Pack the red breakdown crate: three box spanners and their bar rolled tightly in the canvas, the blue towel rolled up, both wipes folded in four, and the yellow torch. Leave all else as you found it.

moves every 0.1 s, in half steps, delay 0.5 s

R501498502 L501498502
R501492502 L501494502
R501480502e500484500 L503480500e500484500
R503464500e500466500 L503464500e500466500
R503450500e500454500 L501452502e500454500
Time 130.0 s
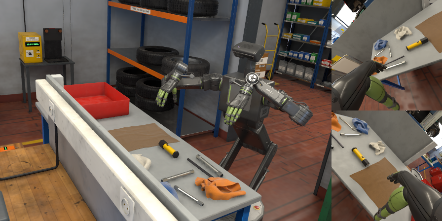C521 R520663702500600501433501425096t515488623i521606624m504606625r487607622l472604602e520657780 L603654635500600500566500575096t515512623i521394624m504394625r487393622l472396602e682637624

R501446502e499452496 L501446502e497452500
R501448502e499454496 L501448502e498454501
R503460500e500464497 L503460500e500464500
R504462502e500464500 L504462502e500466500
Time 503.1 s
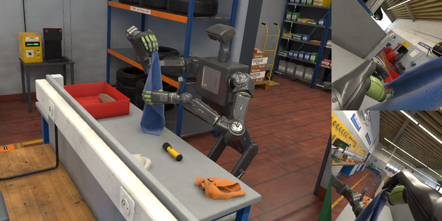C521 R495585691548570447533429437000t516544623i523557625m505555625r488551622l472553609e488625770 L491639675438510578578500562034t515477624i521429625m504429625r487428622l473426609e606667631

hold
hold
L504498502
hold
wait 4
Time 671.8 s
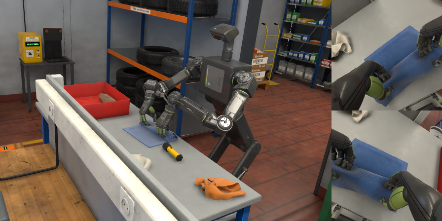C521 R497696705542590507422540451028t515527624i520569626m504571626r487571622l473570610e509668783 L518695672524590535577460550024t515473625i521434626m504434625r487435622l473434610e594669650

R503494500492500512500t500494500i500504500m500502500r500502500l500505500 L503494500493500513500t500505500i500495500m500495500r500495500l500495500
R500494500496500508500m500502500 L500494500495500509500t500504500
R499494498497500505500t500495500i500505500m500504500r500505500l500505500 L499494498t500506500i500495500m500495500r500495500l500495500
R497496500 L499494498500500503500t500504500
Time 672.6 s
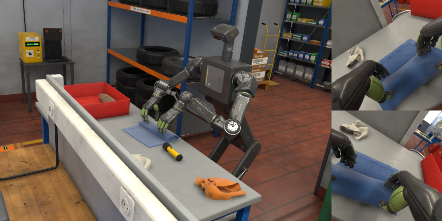C521 R497693705515598489416507447043t515518624i521576626m504576625r487576622l473578610e510672795 L518692672496598518584493554043t515482624i521424626m504424625r487423622l473422610e605673647

R500496500497500503500t501495500i500505500m500505500r500505500 L497496500t500506500i500495500m500495500r500495500
R499496498l500503499 L497494500500500503500t500504500l500497500
R497496500500500503500t500495500i500505500m500505500r500505500l500505499 L499496498498500504500t500505500i499495500m500495500r500495500l500495499
R499494498498500504500t500496500 L499496498
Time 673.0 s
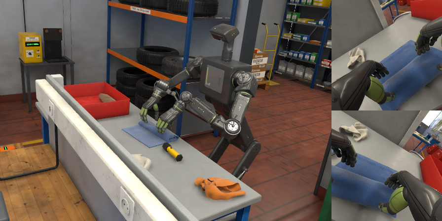C521 R496692704513598488416504446054t514513624i521581626m504581625r487582622l473584610e510672795 L517691672494598517584495554054t515487624i521419626m504418625r487418622l473416610e605673647

R499496498t500495500i500505500m500505500r500505500l500503499 L499496498498500501500t500505500i500495500m500495500r500495500l500496498
R499496498498500501500t500496500l500503499 L499496498500500503500
R497496500500500503500t500495500i500505500m500505500r500505500l500504498 L499496498498500504500t500506500i500495500m500495500r501495500l500495498
R499494498498500504500
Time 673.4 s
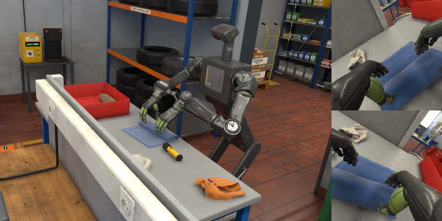C521 R496692704511598486416502446064t515507624i521586626m504586625r487587622l473588609e510672795 L516691671492598516584498554065t515493624i522413626m504413625r487413622l472412609e605673647

L500496500498500501500l499495498
R500498500
hold
R501498502
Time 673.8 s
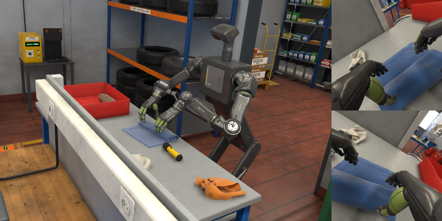C521 R495691703509598485416500446074t515502624i521591626m504592625r487592622l472593608e510672795 L516691671491598515584500554075t515498625i521408626m504408625r487408622l473409609e605673647

hold
R502500499498498501500t500501500i499501500r500498500l499501500 L504500502500498503500i500499500r500503500l499500500
R499506496497490505500t500506501i499498500m500498500 L508506504497490505500t501495501i500502500m500501500
R495512494495484507500t500505500i500496500m500495500r500496500l499499500 L512512506495482507500t500495500i500504500m500505500r500504500l500502501
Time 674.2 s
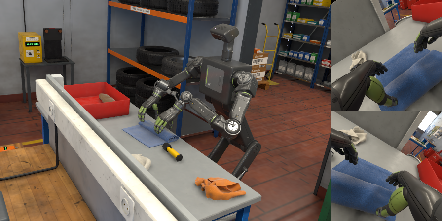C521 R494691703508598485416498446080t515499624i521594626m504594625r487595622l473592608e510672795 L515690670490598514584501554081t515502624i521405626m504406625r488405622l473406607e605673646

R495516494495484507500r500496500 L513516507495484507500t500496500r500503500
R496516495495486507500t500502500i500497500m500496500r500496500l500498501 L512516506495488507500i500504500m500505500r500503500l500501501
R497516497495490507500i500501500m500499500 L508516504495490507500t500501500i500499500m501500500
R500516497495494507500t500505500i500498500m500498500r500498500 L507518505495494507500t500496500i500502500m500501500r499503500l500502501
R503518500495498507500t500499500i500501500m500499500 L505518503494496505500t500499500i500499500l500501500
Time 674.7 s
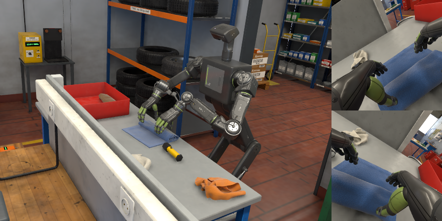C521 R494692702506598483418496442077t515502625i521594626m504593625r487593622l472593608e510672796 L516691670486598512581504558079t515500625i521406626m504406625r488407622l472408608e606674647

R503516503492500506500t500503500i500498500r500496500l500496501 L504516502494498505500t500496500i500502500m500502500r500504500l500504501
R503518503492500506500t500501500i500496500m500498500r500498500l500498500 L504518502495500507500i500504500m500503500r500501500l500501500
R503514500495500507500t500503500i500497500m500495500r500496500l500496500 L504514502495500507500t500497500i500502500m500501500r500503500l500502500
R503508500t500503500i500497500 L501506502t500501500i501500500m500501500r500501500
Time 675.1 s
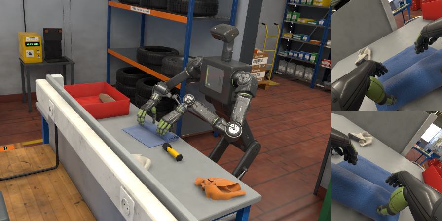C521 R493696701504598481424491436070t515504625i521591626m504589625r487589622l472591609e511673800 L518695671481598507576510564072t515497625i521410626m504411625r488410622l473409609e609678650

R503504500498500501500t500503500i500497500m500495500r500495500l500495500 L501504502498500501500t500497500i500504500m500505500r500504500l500505500
R501504502498500501500t500504500m500496500r500496500 L501502502498500501500t500497500i500504500r500505500
Ri500490500m500495500r500495500l500495500 Lt500490500i500511500m500505500l500505500
R501504502498500501500t499504500i500496500m500495500r500495500l500496500 L503502500498500501500i500504500m500505500r500505500l500504500
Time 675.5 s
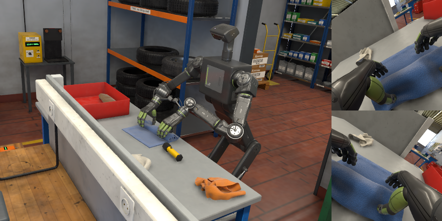C521 R493700701499597476426483435066t515507625i521588626m504587625r487586622l472587609e514675803 L518699672476597502574516565066t515494625i521412626m504413625r487414622l473412609e612680651

Rt499510500i500490500m500495500r500495500l500495500 Lt499490500i500510500m500505500r500505500l500505500
R503502500500500503500t499510500i500495500m500495500r500495500l500496500 L503500500498500501500t499497500i500505500m500505500r500505500l500505500
Rt499511500i500495500m500495500r500495500l500495500 Lt499497500i500505500m500505500r500506500l500505500
R501502502497502503500t499504500i500495500m500495500r500495500l500495500 L501498502498500501500t499496500i500505500m500505500r500506499l500505500
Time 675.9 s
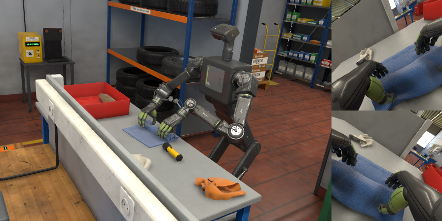C521 R493700701498597475426481435059t516509625i521585626m504581625r487581622l473582609e515676804 L518700672475597501574518565060t515491625i521416626m504417625r487418622l473417609e612681651

Rt499504500i500493500m500495500r500495500l500495500 L501498502498500504500i500507500m500505500r500506499l500505500
R501500502498500501500t499504500i500493500m500495500r500495500l500495500 Lt499495500m500505500r500506500l500505500
Rt499507500i500493500m500494500r500494500l500495500 L503500500498500501500t500494500i500507500m500505500l500505500
R503502500500500503500t499506500i500494500m500494500r500494500l500495500 Li500506500m500505500r500505500l500505500
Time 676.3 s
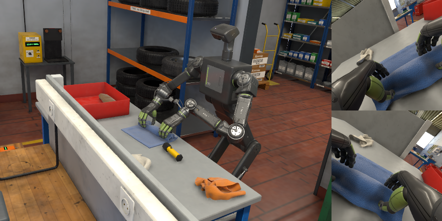C521 R493701701497597474426481435043t516517625i521575626m504575625r487575622l472577609e515676804 L518700672474597500574519565044t516483625i521425626m504423625r487424622l473423609e613681651

Rt499512499i500493499m500494499r500494500l500495500 L501500502498500501500t500488500i500507500m500505500r500506500l500505500
R501502502498500501500t499507499m500494499r500494500l500495500 L501500502t499493499i500506499m500505500l500505500
Rt500507499i500493499m500494499r500494499l500495500 Lt499493499i500508499m500508500r500505500l500505500
R501500502498500501500t500500499m500495500r500494499l500495500 L503498500498500501500t500493499m500506500r500505500l500505500
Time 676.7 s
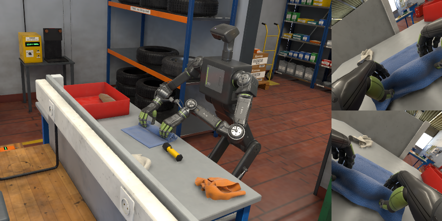C521 R493701701496596473426479436034t516521625i521569626m504570626r487570622l472571609e515677805 L518700672473596499573521564036t515480625i521430626m504428625r487431622l473429609e614681651

Ri500494500m500495501r500494500l500495500 Lt500494500i500507500m500506500r500506500l500505500
R503500503i500493499m500495500r500495500l500495500 L503500500498500501500i500507499m500506499r500505500l500505500
Ri500493500m500495500r500495500l500495500 Lt500499499i500508499m500507499r500506500l500505500
R503500503500500503500i500492499m500494499r500494499l500495500 Li500510499m500507499r500506499l500505500
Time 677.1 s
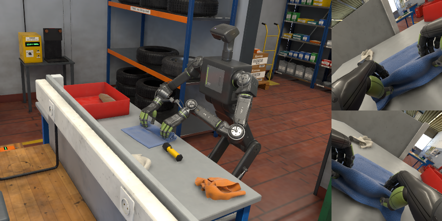C521 R493701701495596472427478436023t515526625i521564626m504565625r487564622l472565609e516677805 L519700672472596499573522564023t515472625i521436626m504433626r487436622l473434609e614682652

R501500502i500492499m500494499r500494500l500495500 L503498503i499504499m500507499r500506499l500505500
R501500502500502500500i500491498m500494499r500494500l500495500 Li499503498m500507499r500506499l500505500
Ri499491498m500494499r500494500l500494500 Lm500507499r500506500l500505500
Ri499496499m500494499r501495499 Li500501498m500507499r500505500l500505500
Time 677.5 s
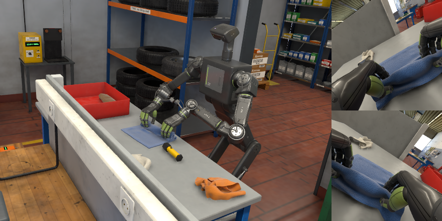C521 R493701701494596471427477436019t515524624i521559626m504559626r487557622l472559609e516677806 L519700672471596498573524564016t515471626i522441627m504440626r487442622l473441609e614682652

Rt500504500m500493499 Lm500507499
Rt500506500i500497499m500495499 Lt499492499i500505499m500503498l500501500
Rt500513498i500493497m500497498 Lt500486497i500508498m501504497
Rt501520496i499489496m501495497 Lt500480495i499511497m501505497
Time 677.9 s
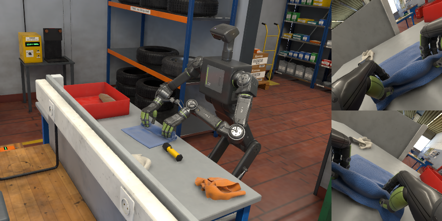C521 R493700701493595471427475436017t515522625i522555627m504555626r487552622l472553609e516678806 L519700672471596497573524564015t516474625i521444627m504445626r487448622l473446609e614682652

Rt501523495i499488496m501494497 Lt501480495m501507497l500501500
Li499510496r501502499
hold
Rt501521495m500493497 Li499511496m500508496
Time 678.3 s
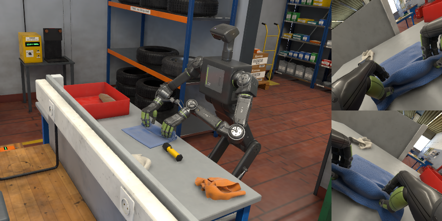C521 R493700701493595471427475437016t515520625i521552626m504551627r488549622l472549609e516678806 L519700672471596498573524564014t516474625i521443626m503447627r487451622l472451609e614682652

R501494502502500499500 L502492499502500499500e497492493
R503484503505500493500t501522495 L503482500505500496500
R503476503506500492500m500492496 L504474502506500492500t501481495
R505472503508500491500 L504472502508500491500
R508472506510502490500 L505472503510502490500
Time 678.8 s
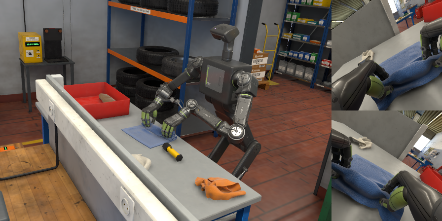C521 R493700701493595471427476437013t516523625i523551626m504552627r488549622l472549609e516678806 L519700672471596498573524564010t516471625i521445626m504447627r487451622l472451609e614682652

R509474508513504487500t501521495 L507474505510504487500
R513480510515504483500 L508480506513506484500
R514484511515506480500m501492497 L508486504516506482500
R517490512516508479500e484482477 L509490505518506478500t501480494m502508497
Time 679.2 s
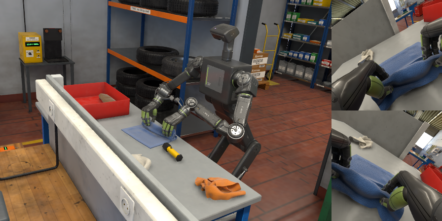C521 R494698702497596474426480436011t516525625i523551626m504551627r488548622l472549609e515676804 L519697672475597501574519565010t516471625i520446626m503447627r487451622l472452609e612680650

R521494514518508478500e485484476 L511492507517508476500
R523498515518508478500t502522494 L513496510515508477500m501508497
R523500515516506479500 L515500509515508480500i500510497
R524504517515506480500 L516504507513508481500
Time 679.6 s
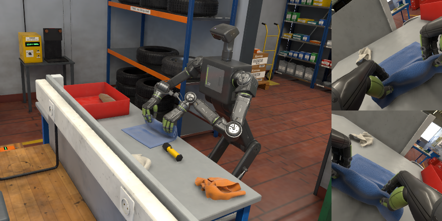C521 R496693704507598483423494436010t515525625i523550626m503551626r488548622l472549609e511673800 L521692674484598509577506564010t516471625i520446626m503447626r487451622l472452609e608677649

R523506515512506483500 L516508510512506483500i500510497
R521508514511506486500 L516508510510504484500t501478494i499510496m501508497
R520510512510504487500 L516508510510504487500i499510496
R520512512508502488500 L515510509507504489500
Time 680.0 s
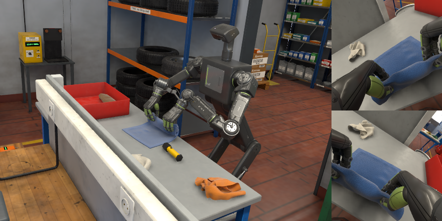C521 R500692707522597494420515442010t514525625i523550626m503550627r488548622l472549609e509670795 L523691676502597522580485559010t516472625i520447626m504448627r487451622l472452609e603675649

R517512512505502491500 L515512509505502491500
R516512510505502493500 L516512510505500493500i499510496e506498495
R515512509505500493500 L515514509505500493500m501508496e508496491
R512508506 L512510506503500495500e505496493
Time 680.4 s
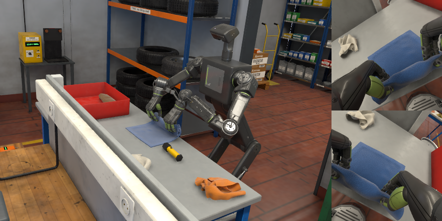C521 R505693710533594501420529447010t514525625i523550626m503550627r488548622l472549609e509670793 L526693678514594530579471553009t516472626i521448626m503449626r487452622l472452609e602675650

R507504505
hold
hold
hold
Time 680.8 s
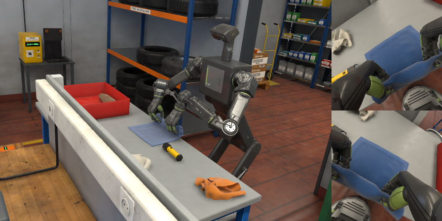C521 R509697713541591506422539451010t514525625i523549625m503550627r488548622l472549609e510672793 L530696680523591535578461550009t516473626i521448626m504449627r487452622l472452609e603675650

hold
hold
hold
L502498499
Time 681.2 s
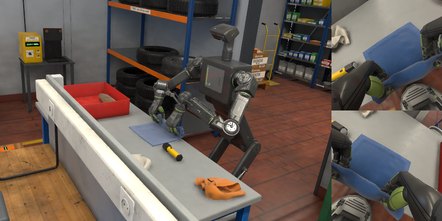C521 R511698714543590507423540451010t514525625i523549625m503550627r488548622l472549609e511673793 L532697681525590536577459549009t516473626i520448626m504449627r487452622l472452609e603675649

hold
hold
hold
hold
hold
hold
hold
hold
hold
hold
hold
hold
hold
hold
hold
L501498502
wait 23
R496498498502500496500 L497500497503500497500
R491500495503500495500i497490496 L492500494503500495500
R492500494t502520495i497494497m501497497r499502500l500503500 L492498494500500497500t500480495i500507498m500504498r500499500l500497500
R496498498500500503500t502514498i498502500m501504499r499508500l500506500 L496498498497500503500t500488497i501498499m500497498r500493500l499493500
R498496501497500505500t502509499i499510501m501511500r500509500l500511500 L500498500497500505500t499493499i501493500m500490500r500491500l499487500
R500496500497500505500i500509499m501510499l500512500 L500496500497500505500t499492498i500491500m501493498r501493499l499491500
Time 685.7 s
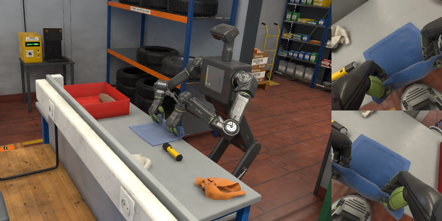C521 R511698714543590507423541451010t514525625i523549625m503549627r488548622l472549609e511673793 L531697681525590537577459549009t516473626i520448626m504449627r487452622l472452609e603675649

R500496500497500505500t502505499i500512499m501510498r501508500l500508500 L500496500497500505500t499497498i500491498m501491498r500489499l500491500
R499496498495500507500i500507498r500507500l500507500 L499496498498500507500t498497498m501494498r500493500l501494500
R499498498495500507500t501500499i499507498m500508499r500508500l500506500 L499498498498500507500t498502498i500493498m500492499r500492500l500493500
R499498498497500505500t501496499i499506498r500508500l500508500 L499496498497500505500t498505499i499492499m500491500r500493500l501492500
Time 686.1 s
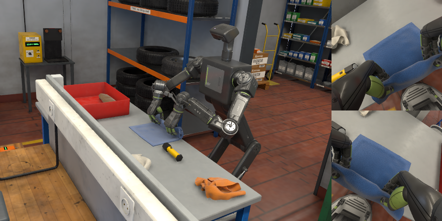C521 R509698712544590508423542451012t513527625i521554626m503554627r487552621l472553609e510672792 L530697679525590536577458549011t516472626i521446626m503446626r487448622l472447609e602674649

R499496498497500505500t500495499i499506498m500503500r500506500 L500496500495500507500t499507499m500495500r500495500l500494500
R499496498497500505500t500492499i500504500m500503500r500506500l500506500 L497496500495500507500t500508501i500496501m500497501r500494500l500494500
R499496498497500505500t500494501i501500502m500502501r500504500 L497498500497500505500t501505501i500500501l500496500
R496496498497500505500t500494501i501502502m500504501r500506500l500506500 L496496498497500505500t501505501i501498501m500497501r500495500l500494500
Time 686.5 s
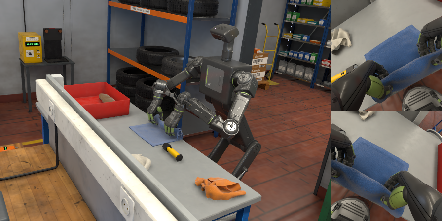C521 R508698712540592505422537450020t515531625i521567625m504565625r488562621l472564609e510672793 L529697679521591535578463550019t515469624i521435624m504435624r488437621l472436609e603674649

R495498497495500507500i500501501r500504500 L496496495497500505500l500496500
R495498497495500507500t500495500i500504500m500505500r500506500l500506500 L493496495495500507500t500505500i500496500m500495500r500495500l500495500
R495496497495500507500 L493496495495500507500r500496500
R492494496495500507500t500495500i500504500m500505500r500504500l500504500 L492496496496500508500t500506500i500495500m500495500r500494500l500495500
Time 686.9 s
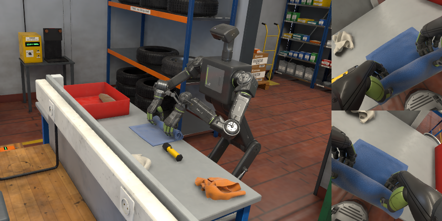C521 R507698711536593503420532449032t515525623i520573624m504570625r488570622l472572609e511672794 L528697679517593532580468551034t514476624i521427624m504429625r488430621l472428609e604674648

R493496495495500507500t500496500i500504500m500504500r500503500l500503500 L492496496496500508500l500496500
R493496495496500508500t500495500i500505500m500505500r500505500l500505500 L493496495495500507500t500505500i500495500m500495500r500495500l500495500
R492496494496500508500t500496500 L493496495495500507500
R489496493495500509500 L491498495495500509500
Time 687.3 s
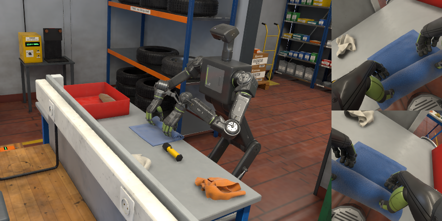C521 R506697710532595499419527448041t515519624i521575625m504575626r488576622l472578609e511673795 L526696677513595529581473552041t515481624i521425625m504425625r488425621l472423609e604674648

R489496493493500511500 L489498493493500511500
R491498495492500512500t500499500i500501500m500501500 L489498493493500511500t500501500i500499500r500499500l500499500
R489498493492502512500 L489498493493500513500
R488498492492502512500 L491498492493500513500
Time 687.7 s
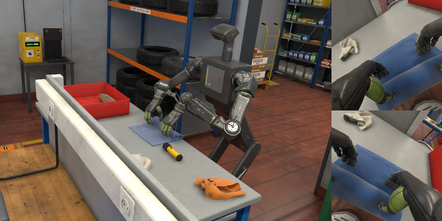C521 R504697709526596496418521447051t515514624i521580625m504580625r488581622l472583609e511673795 L524696676508596526582479553052t515487624i521420625m504420625r488419621l472417609e605674648

R493498495 L493498495495500509500
hold
L501498502
hold
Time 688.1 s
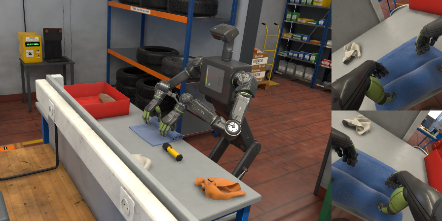C521 R501697707520598492417512446055t515512624i521582625m504582625r488582622l472585609e511673796 L522696674502598522584487553055t515488624i521419625m504418625r488418621l472416609e606675647

R501498502500500503500t500502500i500499500m500499500r500496500l501495500 L504498502498500501500t501498500i500501500r500505500l500505500
R505500503493500511500t500506500i500497500m500498500r500494500l501494500 L505500503493500511500t500499500m500501500r500501500l500502500
R509502505488500520500t500501500i500499500m500499500r500497500l500497500 L508502504488498520500r500504500l500504500
R511502507483500524500t500506500i500497500m500498500r500496500l500497500 L511502507485498523500t500495500i500503500m500502500r500504500l500504500
R509500505483500524500t500500499i500499500m500499500r500499500l499500500 L511502507485500523500t500497500m500503500r500502500l500501500
